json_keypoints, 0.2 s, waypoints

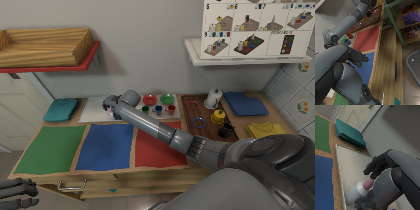R 662 -39 74, 23 13 -97, 84 48 26, 53, tips 17 12 124, 27 81 125, 6 82 125, -13 40 66. L 312 280 238, 0 0 -100, -17 99 0, 96, tips 17 13 122, 29 -106 123, 6 -107 125, -18 -107 121. Base. Head -28 48. Camera 120 -37 659, 59 -31 -74, -47 -88 0
{"right": {"points": [634.9, -54.2, 189.8, 631.4, -56.8, 64.5, 692.6, -21.5, 83.3], "thumb": [16.8, 11.8, 123.9], "index": [26.7, 81.0, 125.0], "middle": [5.6, 81.7, 124.7], "ring": [-13.1, 40.1, 65.9]}, "left": {"points": [311.8, 280.1, 357.8, 302.5, 337.4, 237.8, 322.0, 223.0, 237.7], "thumb": [16.9, 12.6, 122.0], "index": [29.1, -106.0, 123.5], "middle": [5.6, -106.9, 124.6], "ring": [-18.0, -107.0, 121.0]}, "base": [0.0, 0.0, 0.000], "head": [-0.490, 0.839]}

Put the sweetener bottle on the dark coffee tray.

{"right": {"points": [634.9, -53.7, 184.0, 629.7, -57.2, 58.3, 693.5, -20.4, 77.7], "thumb": [16.8, 10.5, 123.9], "index": [26.8, 82.9, 124.5], "middle": [5.6, 83.6, 124.7], "ring": [-13.3, 40.0, 66.4]}, "left": {"points": [311.7, 279.8, 357.8, 302.4, 337.1, 237.8, 321.9, 222.7, 237.8], "thumb": [16.8, 12.6, 122.0]}, "head": [-0.488, 0.838]}
